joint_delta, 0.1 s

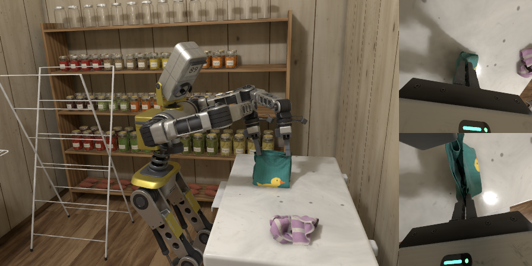R joints 106 1 -97 88 -89 95 -105, 436 33 981, 26 -21 -94, 13 -96 25, 5. L joints 104 20 -101 72 -75 72 60, 562 54 982, 17 -21 -96, 14 -96 24, 5. Torso joints 368. Base. Camera 724 -1401 1535, -35 89 -30, 93 36 -4

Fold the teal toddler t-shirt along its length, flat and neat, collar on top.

R495454491462497508504495 L490548503541496474493502 B500500500
